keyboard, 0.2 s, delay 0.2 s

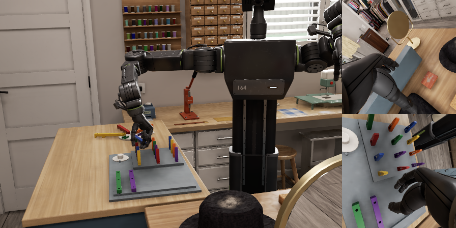R -139 436 1279, -22 87 -44, 70 45 55, 30, tips 12 18 105, 20 61 106, 5 61 105, -8 34 56, -18 33 50. L 447 162 944, 0 100 0, 16 0 99, 81, tips 13 10 103, 18 -89 104, 3 -90 105, -11 -90 102, -24 -88 86. Base. Camera 557, -1 24 97, 100 4 0

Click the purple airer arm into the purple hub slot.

R> a4 f14 s30 i6 e8 l4
